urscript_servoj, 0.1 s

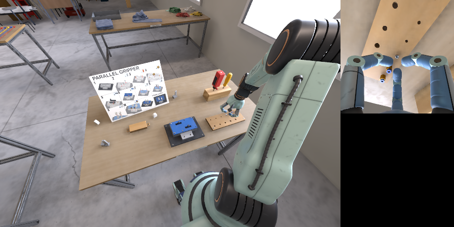R joints 42 30 107 10 38 -50, 340 -323 44, 0 2 -100, 100 0 0, 19, tips 0 -17 133, 15 9 133, -15 9 133. Torso joints 278. Base. Camera 41 186 658, 55 -19 -81, -32 -95 0
servoj([0.7413, 0.5187, 1.8669, 0.1684, 0.6701, -0.8677])
rq_move(221)
set_thumb([0.000, -0.017, 0.133])
set_index([0.015, 0.009, 0.133])
set_middle([-0.015, 0.009, 0.133])
set_torso([0.278])
set_base([0.000, 0.000, 0.0000])

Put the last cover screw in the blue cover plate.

servoj([0.7396, 0.5235, 1.8703, 0.1641, 0.6570, -0.8635])
rq_move(222)
set_base([0.000, 0.000, -0.0001])
